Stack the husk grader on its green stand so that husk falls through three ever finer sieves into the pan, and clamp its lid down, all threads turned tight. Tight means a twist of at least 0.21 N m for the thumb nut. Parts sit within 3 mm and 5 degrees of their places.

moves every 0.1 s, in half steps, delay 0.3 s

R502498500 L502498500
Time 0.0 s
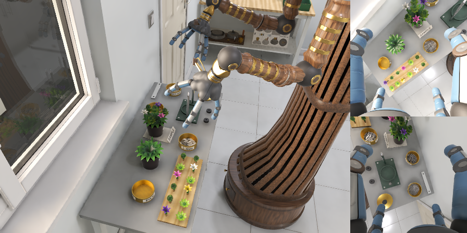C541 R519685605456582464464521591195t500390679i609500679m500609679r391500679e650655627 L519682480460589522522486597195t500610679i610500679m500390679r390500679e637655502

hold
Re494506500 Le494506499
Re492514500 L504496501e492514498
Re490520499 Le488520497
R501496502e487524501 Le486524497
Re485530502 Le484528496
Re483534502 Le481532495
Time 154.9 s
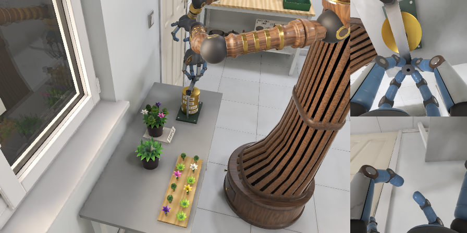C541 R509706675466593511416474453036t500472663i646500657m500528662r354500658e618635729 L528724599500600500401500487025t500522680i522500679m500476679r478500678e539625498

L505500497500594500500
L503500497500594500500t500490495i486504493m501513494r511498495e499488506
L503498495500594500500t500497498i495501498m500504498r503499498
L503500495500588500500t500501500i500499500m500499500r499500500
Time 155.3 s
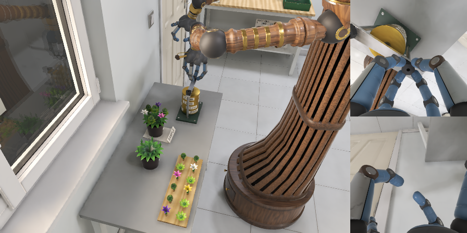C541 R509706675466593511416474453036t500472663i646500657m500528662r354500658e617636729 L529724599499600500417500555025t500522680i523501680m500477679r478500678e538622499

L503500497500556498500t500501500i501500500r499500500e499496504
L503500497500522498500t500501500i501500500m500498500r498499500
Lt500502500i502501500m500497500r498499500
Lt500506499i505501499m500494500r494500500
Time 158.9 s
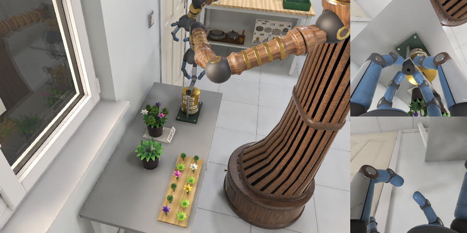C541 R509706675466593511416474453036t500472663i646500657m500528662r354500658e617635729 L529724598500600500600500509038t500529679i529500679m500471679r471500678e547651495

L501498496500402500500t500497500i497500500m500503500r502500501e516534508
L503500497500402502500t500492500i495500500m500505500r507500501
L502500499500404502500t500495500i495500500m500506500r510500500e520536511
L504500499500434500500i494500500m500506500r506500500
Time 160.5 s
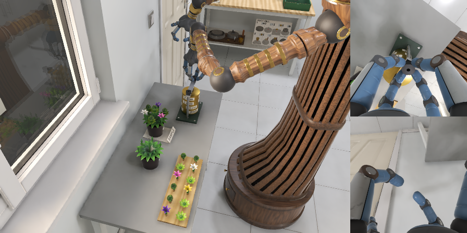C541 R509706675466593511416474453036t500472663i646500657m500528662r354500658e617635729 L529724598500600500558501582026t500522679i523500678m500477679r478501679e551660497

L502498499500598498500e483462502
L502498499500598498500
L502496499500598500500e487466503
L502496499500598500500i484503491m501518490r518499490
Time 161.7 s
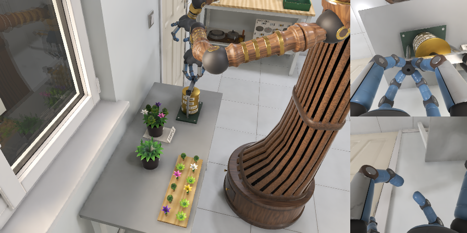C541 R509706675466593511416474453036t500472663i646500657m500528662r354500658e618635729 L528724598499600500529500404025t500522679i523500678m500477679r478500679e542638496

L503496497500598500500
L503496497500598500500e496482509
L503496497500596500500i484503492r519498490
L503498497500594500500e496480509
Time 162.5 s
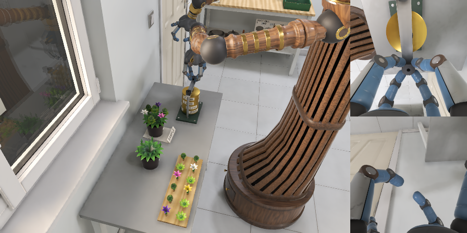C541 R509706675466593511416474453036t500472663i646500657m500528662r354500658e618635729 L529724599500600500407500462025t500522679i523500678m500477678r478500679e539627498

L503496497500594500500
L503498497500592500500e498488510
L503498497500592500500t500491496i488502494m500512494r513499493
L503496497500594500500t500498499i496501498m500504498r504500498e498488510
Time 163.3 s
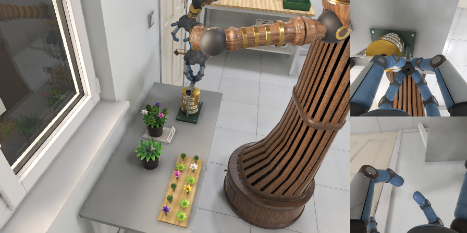C541 R509706675466593511416474453036t500472663i646500657m500528662r354500658e617635729 L529724599500600500457500590027t500524679i524500679m500477679r478501679e538619500

Lt500504499i504500499m500496499r496499499
Li502500500m500497500
L502498499r497500500
L502498499500494500500
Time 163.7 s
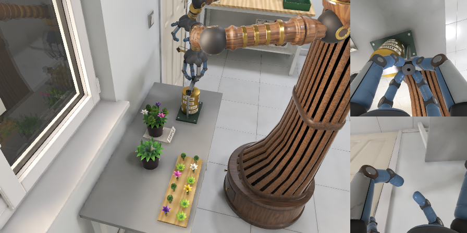C541 R509706675466593511416474453036t500472663i646500657m500528662r354500658e617635729 L529724598500600500472500596032t500526679i526500679m500474679r475500679e538619500

L502498499500482500500e500498502
L502498499500450500500i501500500
L502498499500420500500
L503498497500408502500e502516499
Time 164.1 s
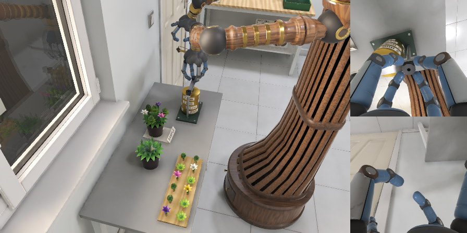C541 R509706675466593511416474453036t500472663i646500657m500528662r354500658e617635729 L529724598500600500471500596037t500529678i528500679m500472679r472500679e538620500

L503500497500404502500m500499500
L502498499500402500500e502514499
L500498498502404500500
L500498498500404500500e503516497
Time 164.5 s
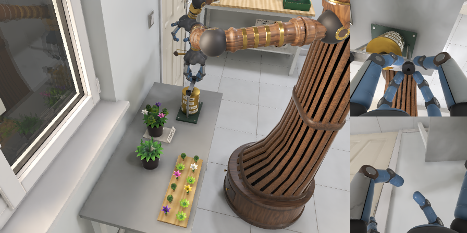C541 R509706675466593511416474453036t500472663i646500657m500528662r354500658e617635729 L529724598500600500421500562037t500529678i529500679m500472679r472500679e538622499

L505500497500404500500
L502498499500404500500e504520501
L502498499500402500500
L502500499500402500500e504522501
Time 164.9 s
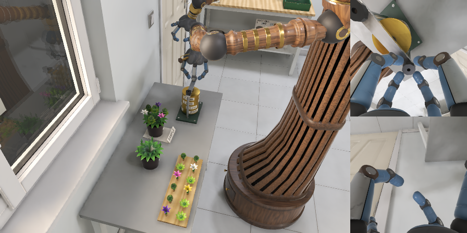C541 R509706675466593511416474453036t500472663i646500657m500528662r354500658e617636729 L529724598500600500400500501038t500529678i529500679m500471679r472500679e539625498

L502500499500404500500
L500498498500404500500e504520499
L503498497500404500500
L503498497500404500500
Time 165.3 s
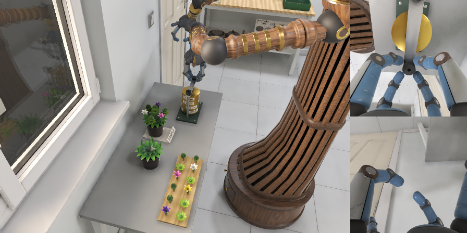C541 R509706675466593511416474453036t500472663i646500657m500528662r354500658e617635729 L529724598500600500425500433038t500529678i529500679m500471679r472500679e540629497

L502498499500402500500e506524500
L500500498500402500500
L502500499500404500500
L502500499500404500500e508528502
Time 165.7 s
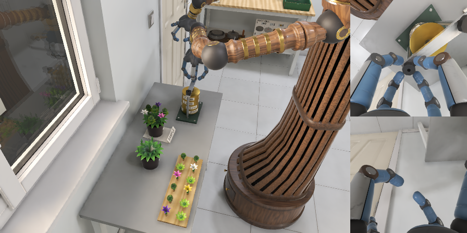C541 R509706675466593511416474453036t500472663i646500657m500528662r354500658e617635729 L529724598500600500498500400038t500529678i529500679m500471679r472500679e541635496

L502498499500404500500
L502498499500404500500e510528502
L503498497500402500500
L502498499500402502500e512530503
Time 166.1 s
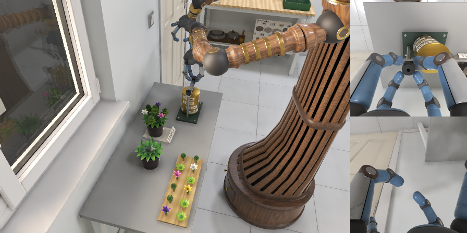C541 R509706675466593511416474453036t500472663i646500657m500528662r354500658e617636729 L529724598500600500559500419038t500529678i529500679m500471679r472500679e543640495

L503500497500404502500
L502498499500404500500e511530505
L502500499500404500500
L500498498500404500500
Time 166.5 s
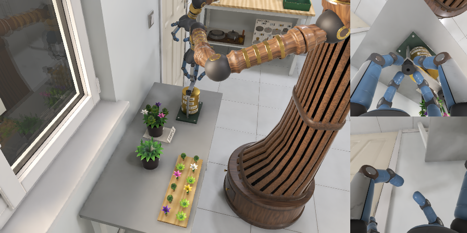C541 R509706675466593511416474453036t500472663i646500657m500528662r354500658e617635729 L529724598500600500599500490038t500529678i529500679m500471679r472500679e546649495

L502500499500402500500e517536506
L503498497500400502500i499500500m500501500r501500500
L503498497500398502500t500494500i493500500m500506500r505500500e518536509
L504500499500400502500t500490500i490500500m500510500
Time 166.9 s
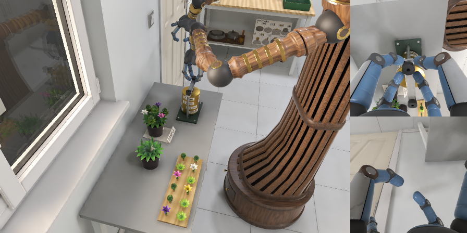C541 R509706675466593511416474453036t500472663i646500657m500528662r354500658e617635729 L529724598501600500581499559038t500529678i529500679m500471679r472500679e549657496

L502500499500430500500t500496500i494500500m500505500r505500500
L502500499500470500500t500501500i500500499m500501500r506500500
Lt500496498i493500497m499506497r504500498
Lt500490496i487500494m499513494r510500494
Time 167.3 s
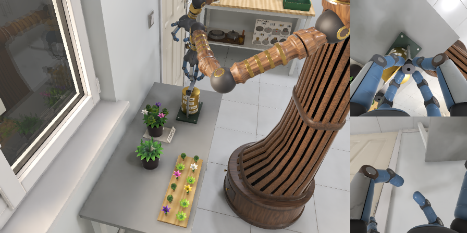C541 R509706675466593511416474453036t500472663i646500657m500528662r354500658e617635729 L529724598500600500520500598028t500524679i524500680m500476680r476500679e554665497

Lt500489495i484499493m500515493r512500493
L503498497500532502500e488480499
L503498497500574500500i486500493r511500494
L503498497500596500500t500490495i484501492m500515492r513499493e477458494
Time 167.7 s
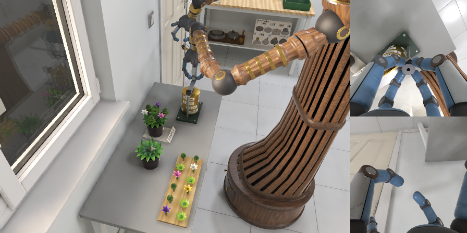C541 R509706675466593511416474453036t500472663i646500657m500528662r354500658e617635729 L529724598500600500513500599026t500523679i523500679m500477679r478500679e554665498

L503498497500600500500t500489494i483501491m501517491r514499492
L503498497500600500500t500487494i481502490m501519490r516498491e480460497
L503498497500598498500
L503498497500598498500e484462500
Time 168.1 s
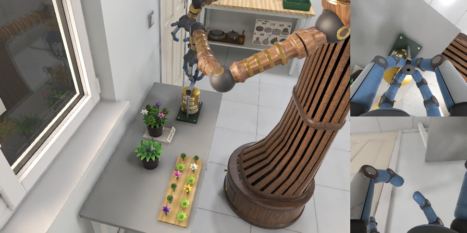C541 R509706675466593511416474453036t500472663i646500657m500528662r354500658e617635729 L529724598499600500563501578026t500523679i523499679m500477679r478501678e550657496

L503498497500598500500
L502498499500598500500e484464504
L502498499500598498500
L503498497500598500500e486466505
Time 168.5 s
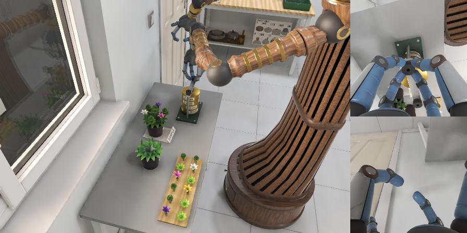C541 R509706675466593511416474453036t500472663i646500657m500528662r354500658e617635729 L529724598500600500599500514025t500522679i523499679m500477679r478500678e546649495

L503498497500598500500
L502498499500598500500e489470510
L502498499500598500500
L502498499500598500500e491472512
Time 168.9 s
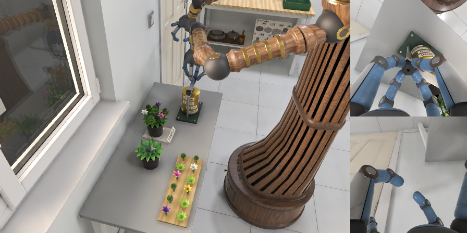C541 R509706675466593511416474453036t500472663i646500657m500528662r354500658e617636729 L529724598499600500582501443025t500522679i523499679m500477679r478500678e543642495

L503498497500598500500
L503498497500598500500i482504490m502519490r517498491e492472508
L503498497500598500500
L502498499500598502500
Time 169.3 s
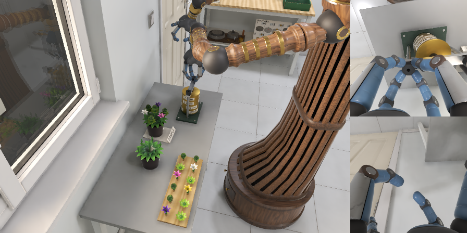C541 R509706675466593511416474453036t500472663i646500657m500528662r354500658e617635729 L529724598500600500522500402025t500522679i522499679m500477679r478501678e542636496

L503498497500596500500e493476511
L503498497500594500500
L503498497500594500500
L503498497500594500500e496482509
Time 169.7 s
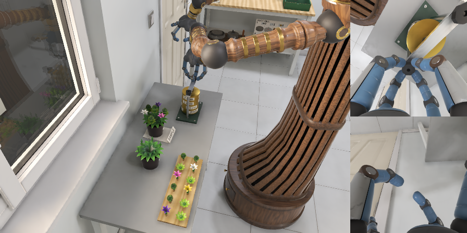C541 R509706675466593511416474453036t500472663i646500657m500528662r354500658e618635729 L529724598500600500458500409025t500522679i522500679m500477679r478500678e540632497

L503498497500594500500
L505498497500594500500e496480507
L505498497500594500500
L503498497500594500500
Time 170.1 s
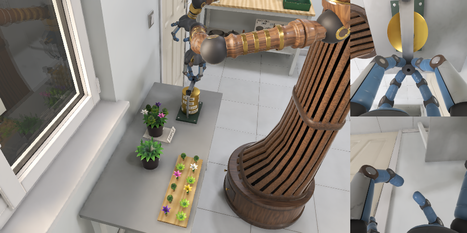C541 R509706675466593511416474453036t500472663i646500657m500528662r354500658e617635729 L529724598500600500405500468025t500522679i522500679m500477679r478500678e539626498

L503498497500592500500t500487493i482503491m502519490r516497492e498488508
L503498497500592500500
L503498497500594500500t500489494i485503492m502515492r513497493e498488510
L503498497500594500500t500496498i494501497m500506497r505499497
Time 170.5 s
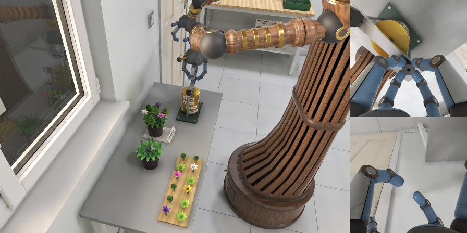C541 R509706675466593511416474453036t500472663i646500657m500528662r354500658e617635729 L529724598500600500407500537025t500522679i522500679m500478679r478501678e538622499

L503498497500592500500t500501500i500499500m499500500r499500500e498488508
L503498497502566500500t500501500i501500500m499499500r499500500
Lt500501500i501500500m500498500r498500500
L501498496500504500500t500502500i501501499m500498500r498500500
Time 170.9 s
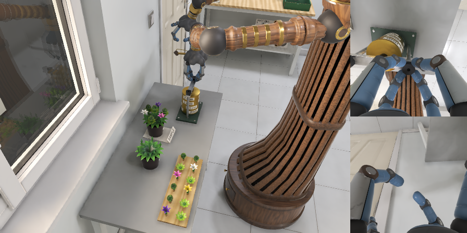C541 R509706675466593511416474453036t500472663i646500657m500528662r354500658e617635729 L529724598500600500446500584026t500523679i523500679m500477679r478500678e538620500

L500498498t500504500i504501499m500495500r495500500
Lt500504499i505501499r495499500
Li503500500r498499500
L502498499500494500500t500500499r499499500
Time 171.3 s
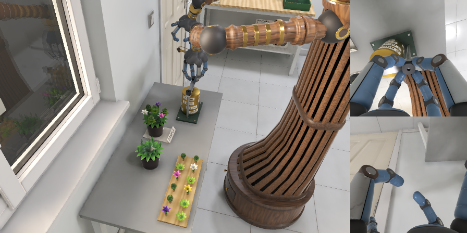C541 R509706675466593511416474453036t500472663i646500657m500528662r354500658e617635729 L529724598500600500473500596032t500526680i525500679m500475679r475501679e538619500

L502496499500484500500
L502496499500452500500e501508504
L502498499500422500500
L502500499502408500500e502516500
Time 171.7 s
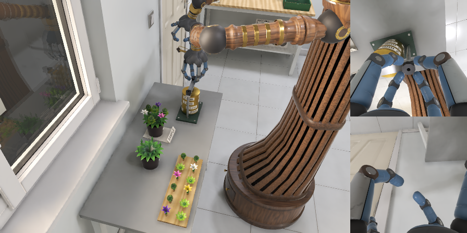C541 R509706675466593511416474453036t500472663i646500657m500528662r354500658e617635729 L529724598500600500470500595038t500529679i529500679m500471679r471500679e538619500

L503500497502404500500
L501498496500404500500e501516502
L501498496500406500500
L502498499500406500500e502514500
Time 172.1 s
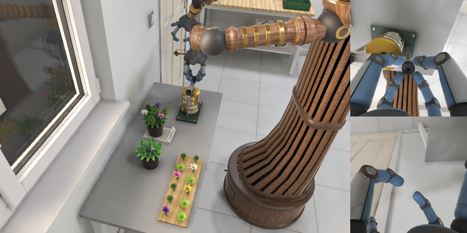C541 R509706675466593511416474453036t500472663i646500657m500528662r354500658e617635729 L529724599500600500422500563038t500529678i529500679m500471679r471500679e538622499

L502498499500406500500
L502498499500406500500
L503500497500406500500e504522501
L502500499500406500500
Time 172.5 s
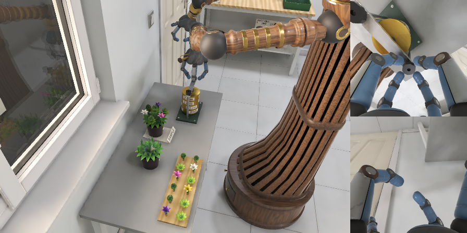C541 R509706675466593511416474453036t500472663i646500657m500528662r354500657e617635729 L529724598500600500400500496038t500529678i529500679m500471679r471500679e539625498

L502498499500404500500e503520503
L502498499500404500500
L502498499500406500500e504520499
L503500497500406500500
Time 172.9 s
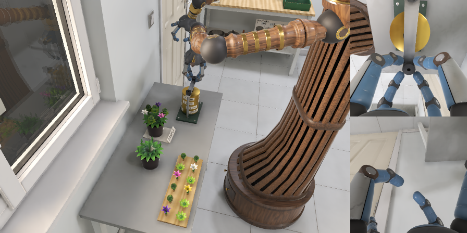C541 R509706675466593511416474453036t500472663i646500657m500528662r354500657e617635729 L529724598500600500422500438038t500529678i529500679m500471679r471500679e540628497

L500498498500406500500
L502498499500406500500e506524501
L502500499500406500500
L503500497500406500500e508526502
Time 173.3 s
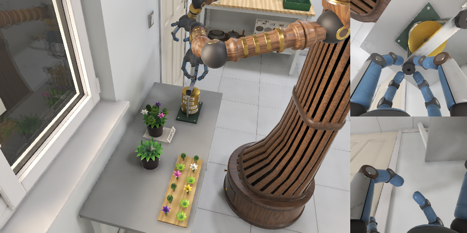C541 R509706675466593511416474453036t500472663i646500657m500528662r354500658e617635729 L529724598500600500483500402038t500529678i529500679m500471679r471500679e541633496

L503498497500406500500
L500498498500404502500e508526502
L502500499500402500500
L502498499500402500500e510530502
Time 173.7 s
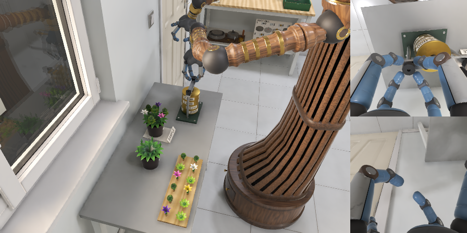C541 R509706675466593511416474453036t500472663i646500657m500528662r354500658e617635729 L529724598500600500559500420038t500529678i529500679m500471679r471500679e543640496

L502498499502402500500
L502498499500402502500e514534503
L502500499500400500500e513532505
L502500499500400500500
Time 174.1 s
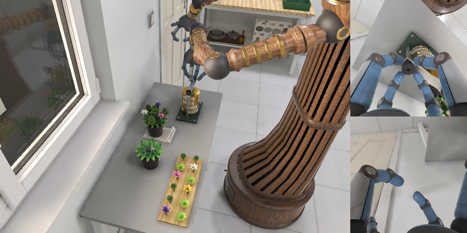C541 R509706675466593511416474453036t500472663i646500657m500528662r354500658e617636729 L529724598500600500598500481038t500529678i529500679m500471679r471500679e545647495

L503498497500402502500e515536506
L503498497500402502500
L502500499500402500500t500495501i495500500m500506500r505500501e518536509
L502500499500402500500t500490501r510500501
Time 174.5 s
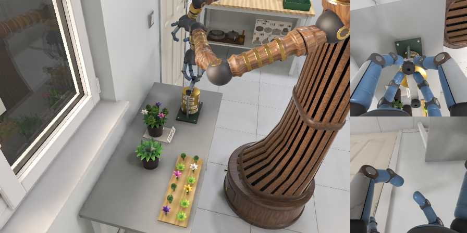C541 R509706675466593511416474453036t500472663i646500657m500528662r354500658e617636729 L529724598500600500584500554038t500529678i529500679m500471679r471500679e548655496

L502498499500416502500t500495500i494500500m500506499r505500500e516530510
L502500499500454502500t500499499i494500499m500506499r506500499
Lt500494497i494500497m500507497r507500497
Lt500489495i489500493m500513493r513500493
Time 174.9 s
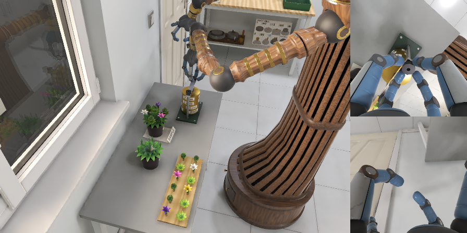C541 R509706675466593511416474453036t500472663i646500657m500528662r354500658e617635729 L529724598501600500526500596028t500523680i525500679m500475680r477500680e553663497

Lt500485493i483499490m500518489r519500489
L503498497500516500500m500519490
L501496496500554500500e486476497
L501496496500586500500i483501491r518500490
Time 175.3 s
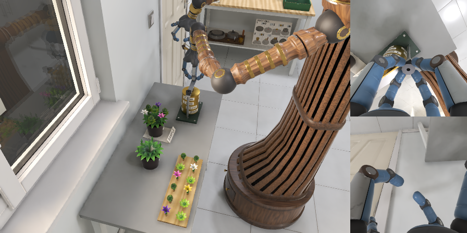C541 R509706675466593511416474453036t500472663i646500657m500528662r354500658e617635729 L529724599500600500514500599026t500522679i523500678m500477679r478500679e553663497

L501496496500598500500e478458497
L503496497500600500500
L503496497500600500500e480456499
L500496498500600500500
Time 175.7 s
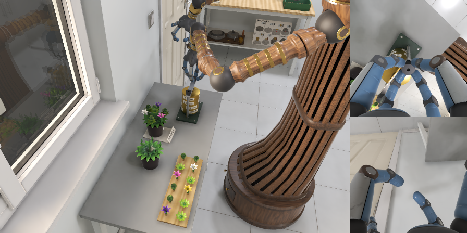C541 R509706675466593511416474453036t500472663i646500657m500528662r354500658e617635729 L529724598500600500556500583025t500522679i523499678m500477679r478501679e550657496

L500496498500598500500
L502496499500598500500e485464502
L502496499500598498500
L502496499500598498500i484502491m500519490r518498490e487466503
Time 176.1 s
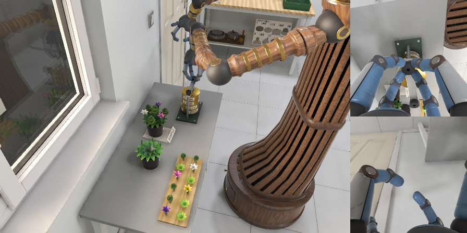C541 R509706675466593511416474453036t500472663i646500657m500528662r354500658e617635729 L529724598500600500595501530025t500522679i523499678m500477679r478501679e547650496

L502496499500598500500
L502496499500600500500e490470508
L502496499500600500500
L502496499500598500500e491468504
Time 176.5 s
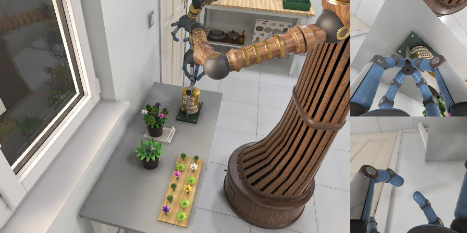C541 R509706675466593511416474453036t500472663i646500657m500528662r354500658e617636729 L529724598500600500586500449025t500522679i523499678m500477679r478500679e543642496

L502496499500596500500
L502496499500596500500
L503496497500586498500e495480505
L503496497500566500500i484503492
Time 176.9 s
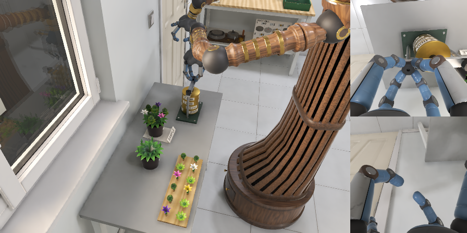C541 R509706675466593511416474453036t500472663i646500657m500528662r354500658e617635729 L529724598499600500529500404025t500522679i523499678m499477679r478500679e541635496

L504496499500552500500
L504496499500548500500e497488505
L502496499500542500500i485504492m503519490r519496490
L503496497500530500500
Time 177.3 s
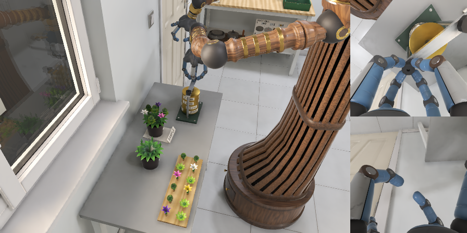C541 R509706675466593511416474453036t500472663i646500657m500528662r354500658e618635729 L529724598499600500471500404025t500522679i523499678m498477679r478501679e540632497

L503496497500520500500
L505496497500516500500
L504496499500514500500i485505492r519495490
L502496499500516500500
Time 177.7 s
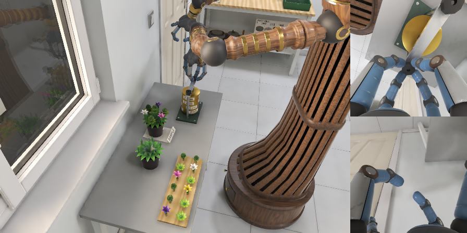C541 R509706675466593511416474453036t500472663i646500657m500528662r354500658e618635729 L529724598500600500446500416025t500522679i523499678m498477679r478501679e540630497

L503496497500516500500
L505496497500516500500
L505496497500516498500e499494506
L503496497500516498500i485506492
